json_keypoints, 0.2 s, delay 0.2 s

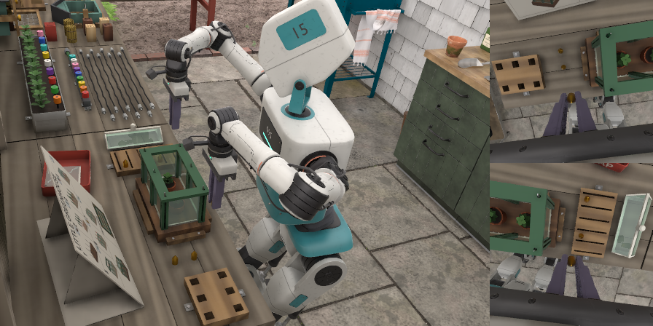R 401 -222 192, 0 0 -100, 16 -99 0, 17. L 342 179 186, 0 0 -100, 16 -99 0, 17. Base. Camera 614 1207 1079, -26 -77 -58, -96 24 11
{"right": {"points": [401.3, -222.1, 311.9, 398.4, -204.2, 191.9, 404.2, -240.5, 192.0]}, "left": {"points": [341.5, 178.4, 306.2, 345.1, 160.8, 186.1, 339.0, 197.0, 186.2]}, "base": [0.0, 0.0, 0.000]}

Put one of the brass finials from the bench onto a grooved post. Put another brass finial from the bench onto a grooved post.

{"right": {"points": [394.1, -151.2, 330.6, 392.7, -140.8, 210.7, 396.1, -160.5, 210.6]}, "left": {"points": [353.2, 103.3, 330.7, 354.4, 93.4, 210.7, 351.2, 113.1, 210.7]}}
